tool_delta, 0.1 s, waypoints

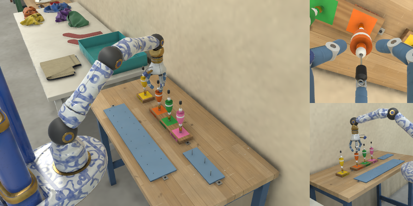R -22 804 1319, 0 100 0, -35 0 94, 47, tips 0 -32 146, 27 16 146, -27 16 147. Base. Camera 979, -3 57 82, 100 5 0

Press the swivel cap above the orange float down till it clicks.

R500500523500500501501t500500500i500500500m500500500 B500500500
